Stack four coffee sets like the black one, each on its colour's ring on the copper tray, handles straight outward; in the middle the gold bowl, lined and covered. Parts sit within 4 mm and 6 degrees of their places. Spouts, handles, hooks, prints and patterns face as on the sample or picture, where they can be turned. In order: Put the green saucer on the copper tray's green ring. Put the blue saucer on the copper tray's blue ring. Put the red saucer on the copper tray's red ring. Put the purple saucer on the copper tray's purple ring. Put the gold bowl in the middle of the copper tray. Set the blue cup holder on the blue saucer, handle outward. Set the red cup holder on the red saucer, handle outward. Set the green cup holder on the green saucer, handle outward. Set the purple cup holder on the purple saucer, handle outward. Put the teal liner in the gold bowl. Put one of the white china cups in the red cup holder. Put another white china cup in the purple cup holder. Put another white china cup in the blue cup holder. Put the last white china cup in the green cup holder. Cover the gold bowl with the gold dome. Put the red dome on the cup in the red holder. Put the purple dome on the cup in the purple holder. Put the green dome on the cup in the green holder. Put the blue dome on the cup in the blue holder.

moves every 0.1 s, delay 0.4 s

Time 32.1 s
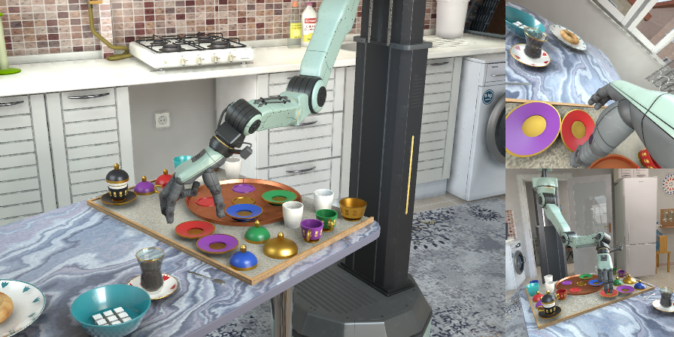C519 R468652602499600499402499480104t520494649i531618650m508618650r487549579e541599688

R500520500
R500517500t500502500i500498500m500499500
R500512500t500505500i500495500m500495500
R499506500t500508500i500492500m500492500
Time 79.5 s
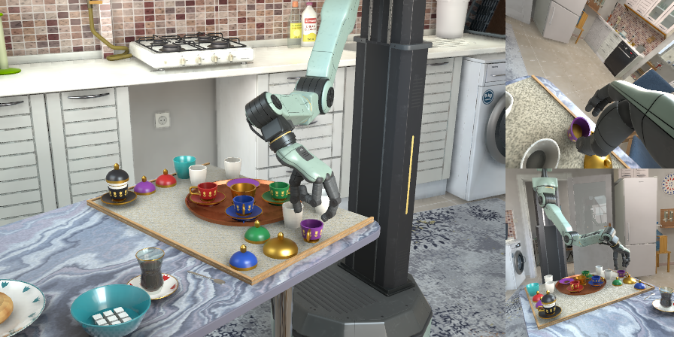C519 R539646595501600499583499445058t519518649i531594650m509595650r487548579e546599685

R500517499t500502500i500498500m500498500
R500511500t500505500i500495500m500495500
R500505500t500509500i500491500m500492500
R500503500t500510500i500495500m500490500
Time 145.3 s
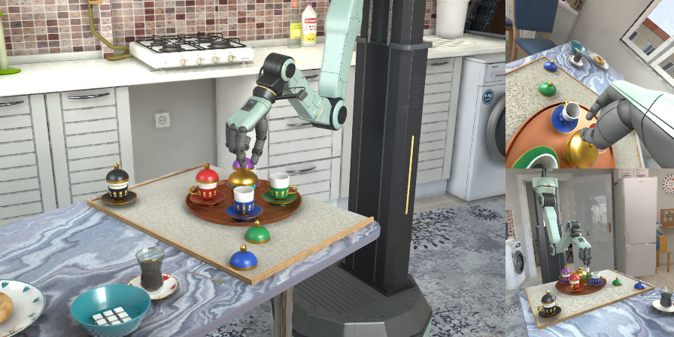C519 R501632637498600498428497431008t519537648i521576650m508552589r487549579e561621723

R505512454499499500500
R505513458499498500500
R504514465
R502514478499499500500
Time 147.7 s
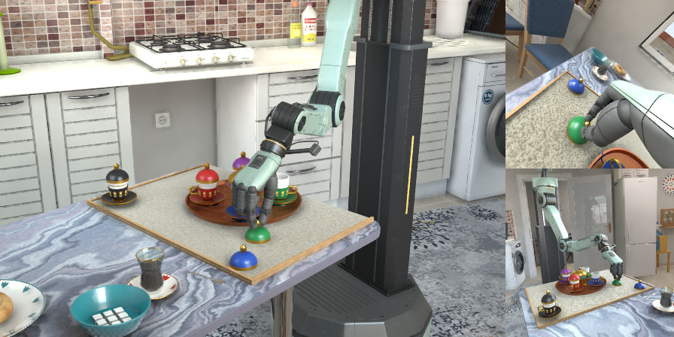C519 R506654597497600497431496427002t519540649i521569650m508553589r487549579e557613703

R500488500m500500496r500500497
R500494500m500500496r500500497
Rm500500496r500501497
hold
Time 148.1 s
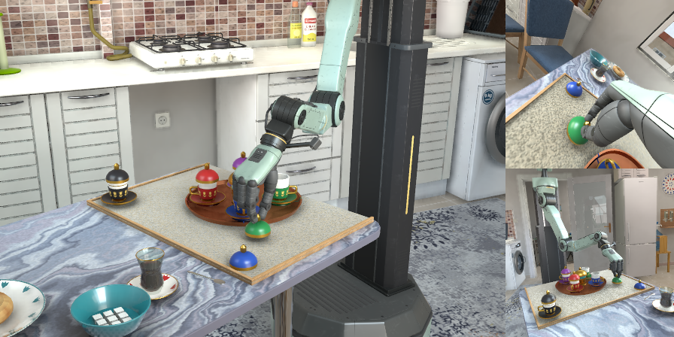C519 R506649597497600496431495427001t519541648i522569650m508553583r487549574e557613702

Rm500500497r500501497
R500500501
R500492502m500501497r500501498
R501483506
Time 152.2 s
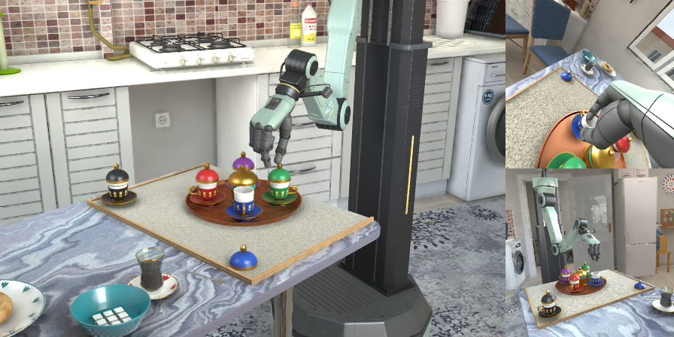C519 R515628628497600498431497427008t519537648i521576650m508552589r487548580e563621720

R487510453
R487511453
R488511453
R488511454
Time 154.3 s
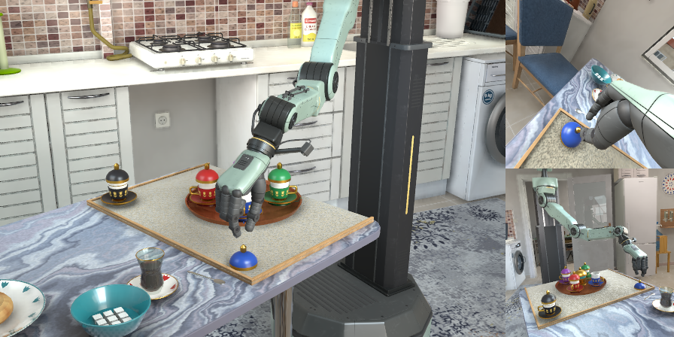C519 R499643564497600497431496427008t519537648i521576650m508552589r487548580e547586672

R500511500
R500522500
R500525500
R500521500i500498500
R500514500t500503500i500495500
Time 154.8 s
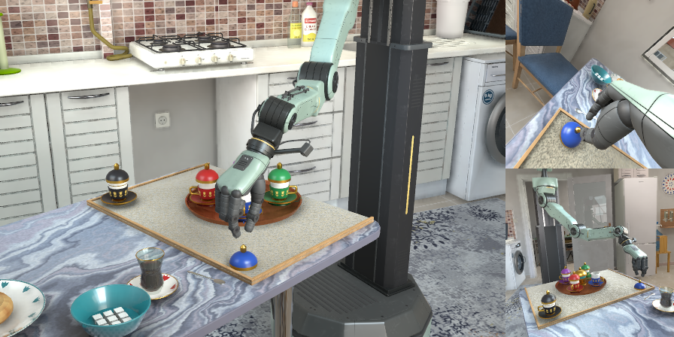C519 R498644564497600497431496427008t519537648i521576650m508552589r487548580e547586671

R500507500
Rt500503500i500495500
Rt500503501i501495500
Ri501495500
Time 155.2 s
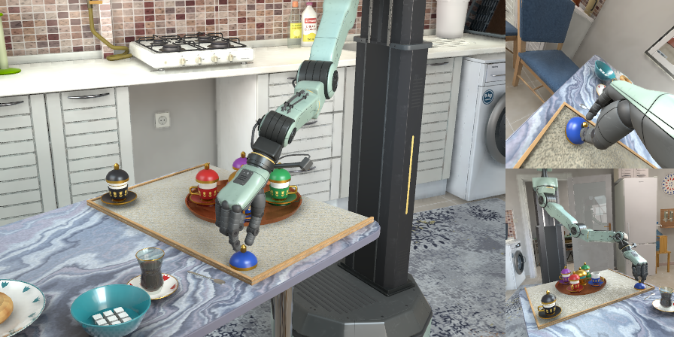C519 R498654564497600497431496427008t519537648i521575650m508552589r487548580e547584670

Rt501500500i500498499
R500500499t501504498i501495498m500500499r500500499
R500498499t501508497i501492497m500500496r500500496
R500491499t501510497i502491497
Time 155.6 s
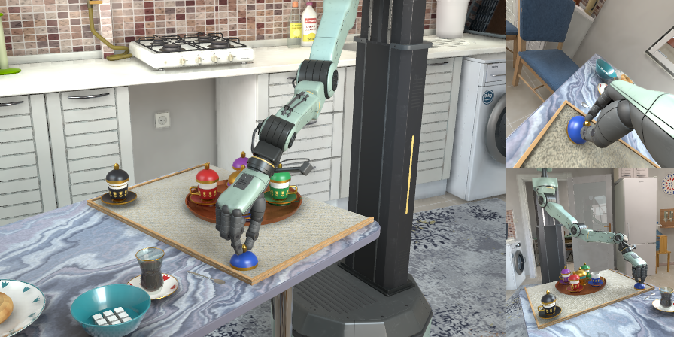C519 R498654564497600497431496427002t519540649i521570651m508552589r487548580e547584670

R500486500t501510497i502491497m500500496r500500496
R500485500i501491497m500500496r500500497
R500489501m500500496r500500497
R500495500m500500496r500500497
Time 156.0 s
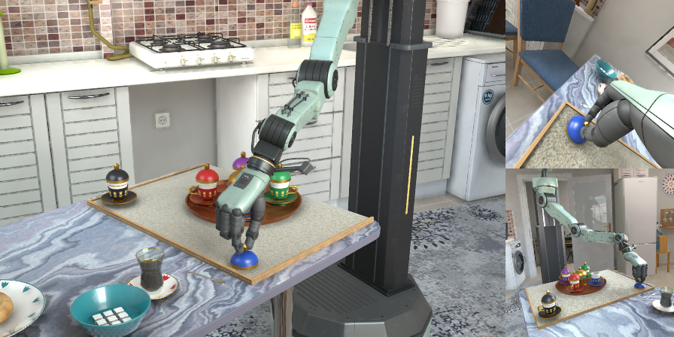C519 R498653564497600497431496427001t520540648i522568650m508553587r487548577e547585671

Rm500500496r500501497
hold
R499500500m500500497r500501497
R499499501m500501497r500501497
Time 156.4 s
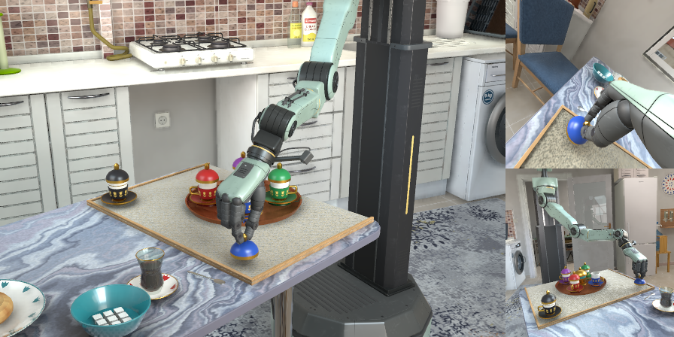C519 R498647564497600497431496427001t519541648i522568650m508553582r487548573e547586672

R499495507
R500491515
R500489524r500502499
R499489530
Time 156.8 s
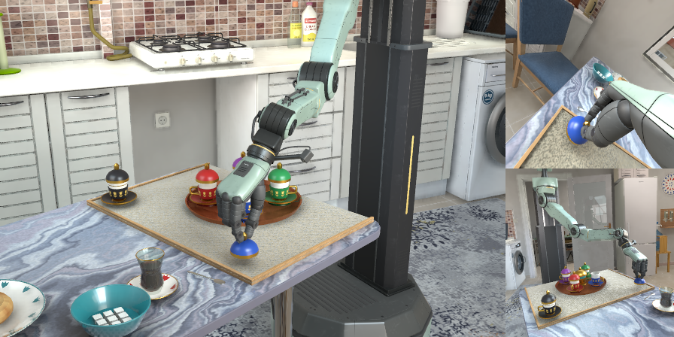C519 R498647564497600497431496427001t519541648i522568650m508553578r487549570e547586672

R499490534
R499489539
R499489543
R499488548
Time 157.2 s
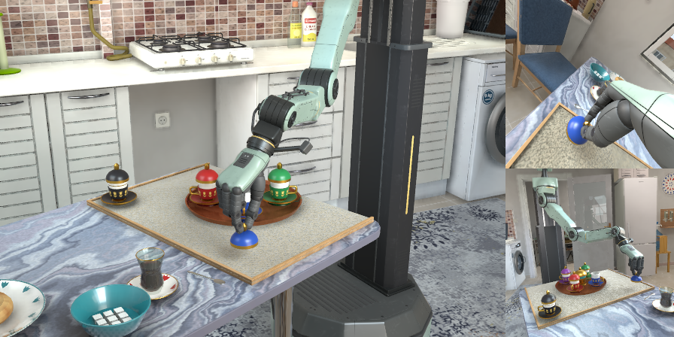C519 R498643572497600497431495427001t519541648i522568650m508554576r487551568e549596681

R499487551
R498488553
R498489554
R499491552
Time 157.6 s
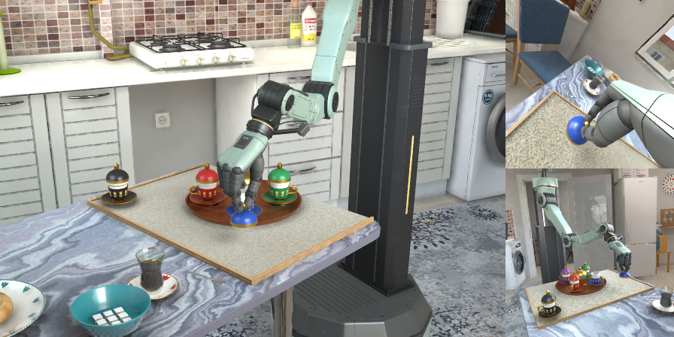C519 R498637590497600496431495427001t519541648i522568650m508554576r487552567e551607695

R499494548
R499501537
R499509526
R499515513
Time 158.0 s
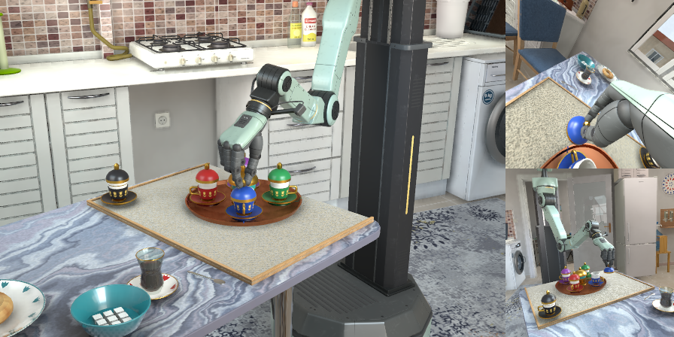C519 R497631613497600496431495427001t519541648i522568650m508554576r487552567e554616710

R500517504t501508498i501493498
R500514500t500503499i500497499
R500510499t500499500i500501500
R500505500
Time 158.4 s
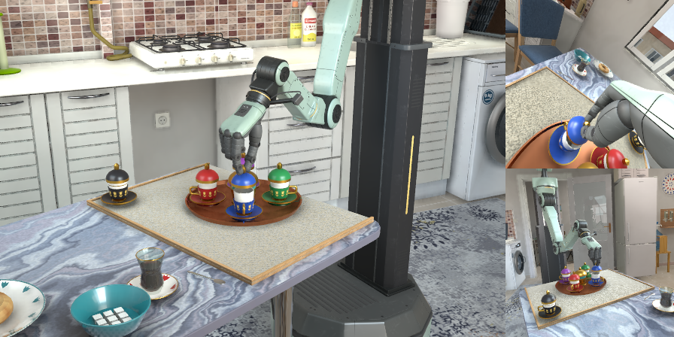C519 R497632628497600496431495427001t519541648i522568650m508554576r487552567e557619719

Rt500499500i500501500
Rt500499500i500501500
Rt500497500i499502500
Ri499503500
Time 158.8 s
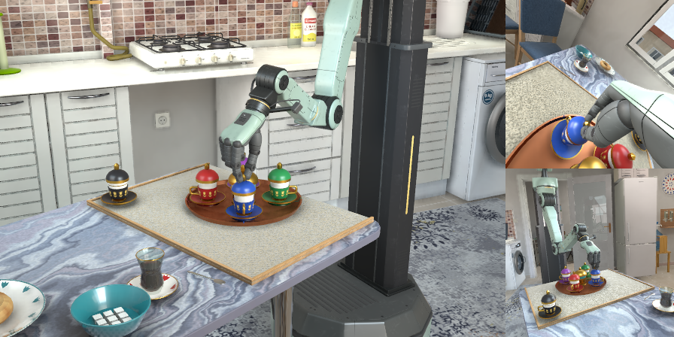C519 R497637628497600497431496427003t519539648i521569650m508554576r487552567e558620720

Rm500500501r500499501
Ri500504500m500498504r500498506
Rt501500500m500497506
Rm500499509r500499506
Rr500499506
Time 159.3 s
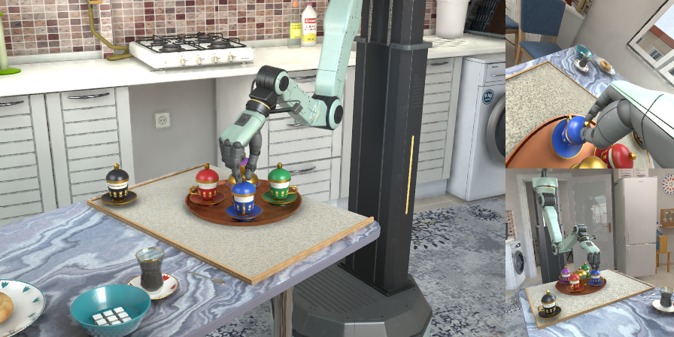C519 R497637628497600497431496427007t519536648i521572650m508554576r487552567e558620720

Rm500501505r500499506
hold
R500500500m499500503
R500498500
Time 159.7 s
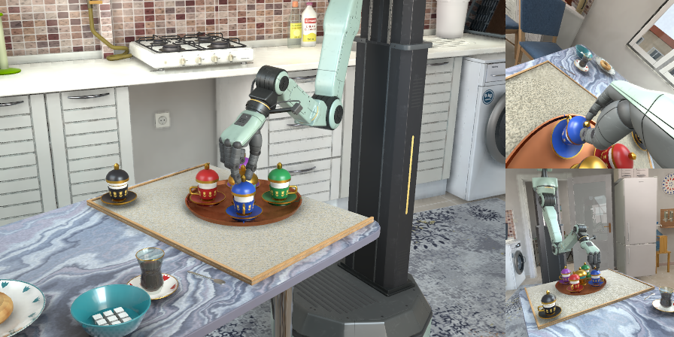C519 R497637628497600497431496427008t520536648i521576650m508551584r487550574e558620720

R500493500
R500487500501500499500
R504482496t500496500i499504500
R514480490t500493501i499508500
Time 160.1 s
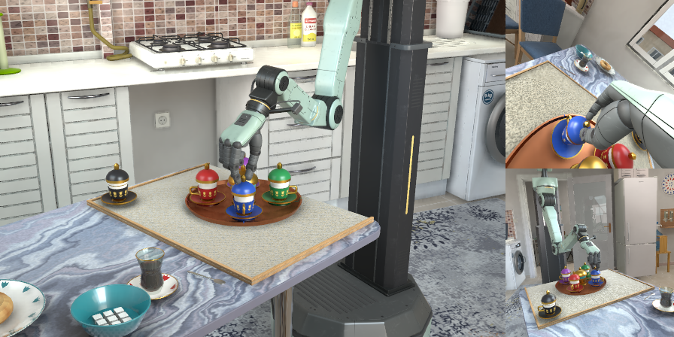C519 R497637628497600497431496427008t520536648i521576650m508552588r487549579e558620720

R526481484t500490501i498510500
R534481478501500499500t500489500i499511500
R539483475i499508500
R541484474
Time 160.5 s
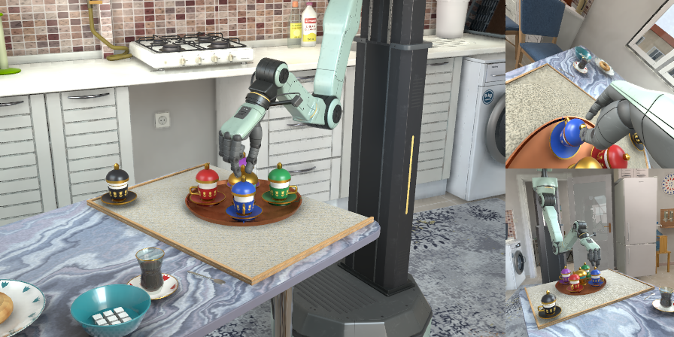C519 R499630627498600498431497427011t520534648i521577650m507552589r487549579e557618716

R539486476t500498500
R535488478
R529494482
R519500488
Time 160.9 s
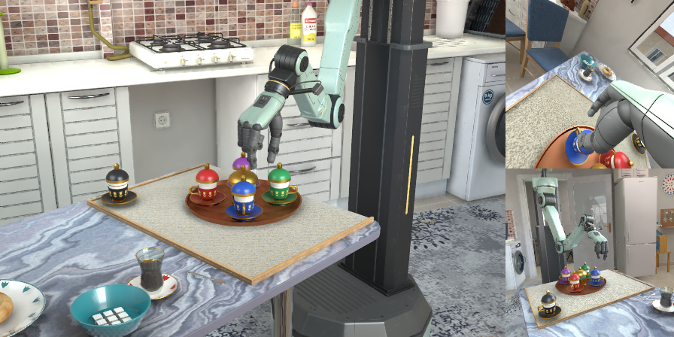C519 R514622617498600498431498428028t519523649i520589650m507552589r487549579e560616707

R509503494
R503503498500500499500
hold
R500501500500500500500
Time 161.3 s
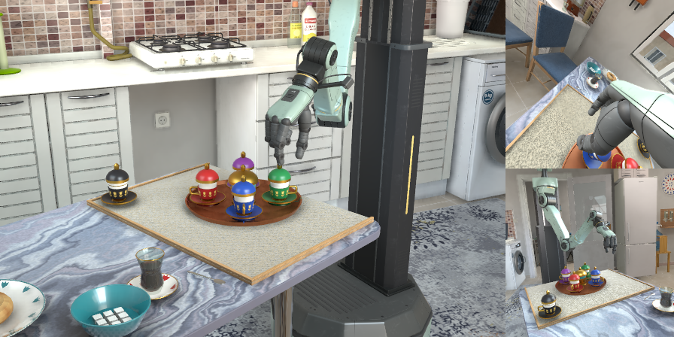C519 R528617608498600499431498428030t519522649i520590650m507552589r487549579e564613701

hold
hold
hold
hold
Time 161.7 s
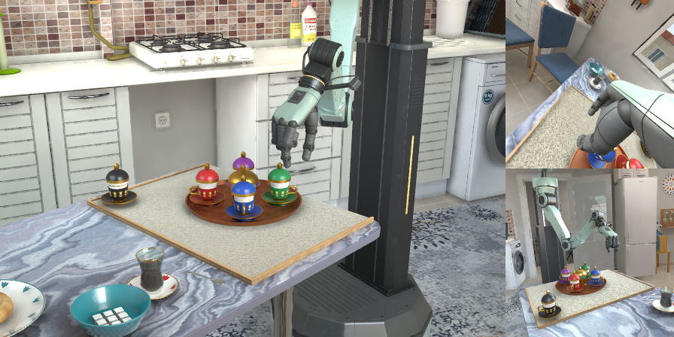C519 R530618607499600499431499428030t519522649i520590650m507552589r487549579e564613700

hold
hold
hold
hold
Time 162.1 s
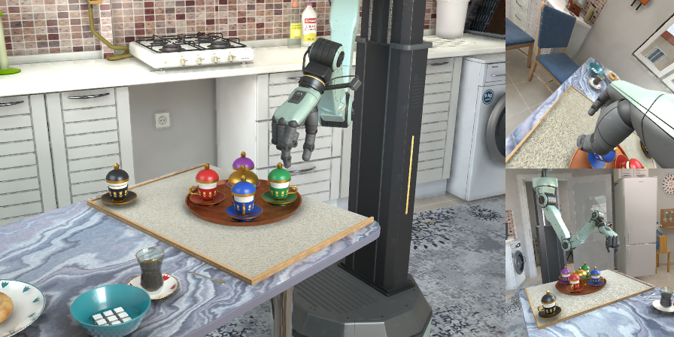C519 R530618607499600499431498428030t519522649i520590650m507552589r487549579e564613700

hold
hold
hold
hold
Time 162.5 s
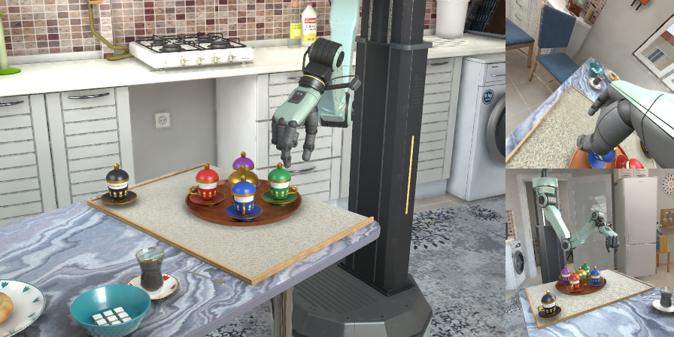C519 R530618607499600499431498428030t519522649i520590650m507552589r487549579e564613700

done
